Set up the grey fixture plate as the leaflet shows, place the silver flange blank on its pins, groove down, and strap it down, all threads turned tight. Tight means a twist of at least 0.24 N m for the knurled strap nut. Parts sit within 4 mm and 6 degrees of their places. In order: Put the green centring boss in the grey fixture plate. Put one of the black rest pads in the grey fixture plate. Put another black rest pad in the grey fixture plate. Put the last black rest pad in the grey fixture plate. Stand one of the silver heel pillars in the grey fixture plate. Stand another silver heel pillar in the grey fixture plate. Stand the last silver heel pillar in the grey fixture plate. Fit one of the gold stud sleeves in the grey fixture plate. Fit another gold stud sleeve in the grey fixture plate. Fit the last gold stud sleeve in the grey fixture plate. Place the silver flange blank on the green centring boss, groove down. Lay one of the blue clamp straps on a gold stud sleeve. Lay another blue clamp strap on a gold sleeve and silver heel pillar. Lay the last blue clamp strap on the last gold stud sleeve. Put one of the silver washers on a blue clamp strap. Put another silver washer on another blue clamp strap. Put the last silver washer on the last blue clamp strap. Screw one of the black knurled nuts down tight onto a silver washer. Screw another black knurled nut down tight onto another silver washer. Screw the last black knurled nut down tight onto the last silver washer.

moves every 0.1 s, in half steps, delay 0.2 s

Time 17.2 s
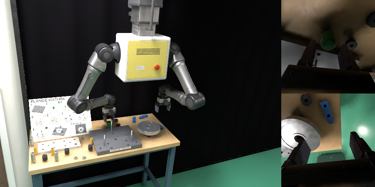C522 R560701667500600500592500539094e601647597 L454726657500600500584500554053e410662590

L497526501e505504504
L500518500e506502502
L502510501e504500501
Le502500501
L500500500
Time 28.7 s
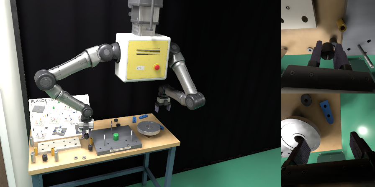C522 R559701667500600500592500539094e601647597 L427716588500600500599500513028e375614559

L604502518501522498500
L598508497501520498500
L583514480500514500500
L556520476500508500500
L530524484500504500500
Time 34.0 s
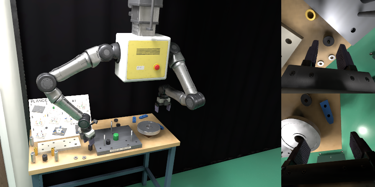C522 R559701667500600500592500539094e601647597 L431726577512598517580500440043e376616558

L500534500
L500524500
hold
hold
L500500500
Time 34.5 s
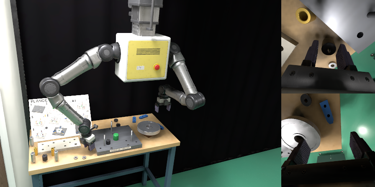C522 R560701667500600500592500539094e601647597 L431735577513598517580500440043e380622558

hold
L500500500500500500460
L500500500500500500460
L500500500500500500460
L500500500500500500460
hold
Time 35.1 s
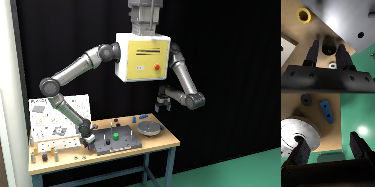C522 R560701667500600500592500539094e601647597 L431735577513598517580500440036e380623558

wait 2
L500498500
L500492500
L500478500
L502460501
L510434512
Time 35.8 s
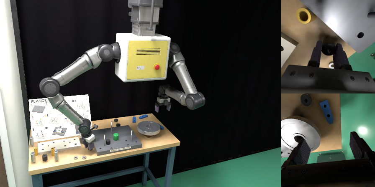C522 R560701667500600500592500539094e601647597 L431734577512598517580500440029e380622558

L520418527500498500500
L533418549500494500500
L547428567500492500500
L559444580500492500500
L563462586501492498500e517554524
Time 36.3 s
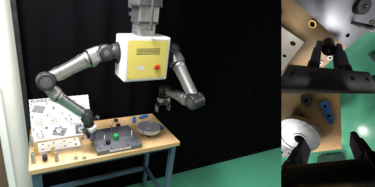C522 R559701667500600500592500539094e601647597 L435717583512598517581500442029e375614558

L568476590501490498500e527574530
L568484592502490501500e538584534
L568492592502490501500
L563500586501490498500
L552512571501492498500
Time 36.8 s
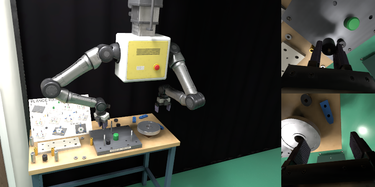C522 R560701667500600500592500539094e601647597 L452707606510598518586500449029e380629565

L538524553500494500500
L521544529
L507558509
L500554500
L499540497
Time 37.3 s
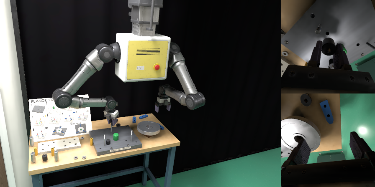C522 R560701667500600500592500539094e601647597 L465713623510598518589500454029e392646574

L500520500
L498506499
hold
hold
L500510500502500501500
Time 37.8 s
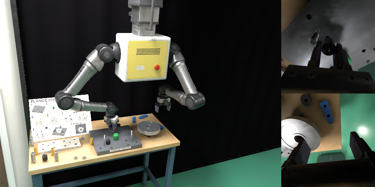C522 R560701667500600500592500539094e601647597 L465722623510598518589500454029e395648574

L500520500
L500522500e503506508
L500518500
L497516501
L501516498
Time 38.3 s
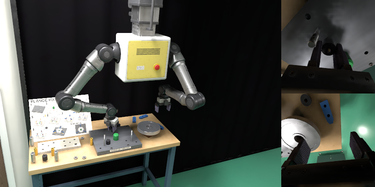C522 R560701667500600500592500539094e601647597 L464725622509598519589500454029e395649575

L501518498
L500518500
L498512499
hold
hold
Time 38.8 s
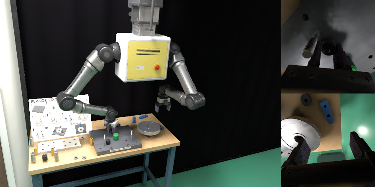C522 R560701667500600500592500539094e601647597 L464730623509598519589500454029e397650575

L500500500500500500515
hold
hold
hold
hold
hold
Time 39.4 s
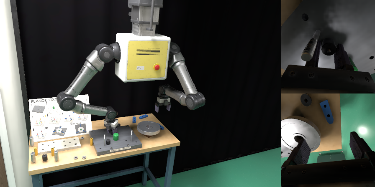C522 R560701667500600500592500539094e601647597 L464731623509598519589500454038e397651575

L500496500
L500478500
L500454500
L498428499
L498414499
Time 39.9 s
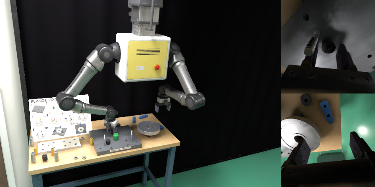C522 R560701667500600500592500539094e601647597 L464728623509598519589500454044e396650575

L499422497
L497440490499498502500e483484494
L488460465499492502500e480472480
L474476439497488501500
L454486412496482500500
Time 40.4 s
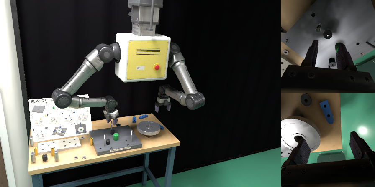C522 R560701667500600500592500539094e601647597 L464709621509598519589501455044e391645573

L439490402495478502500
L424494402495476502500
L415498410495474502500
L405500419493474502500
L400502425493476502500
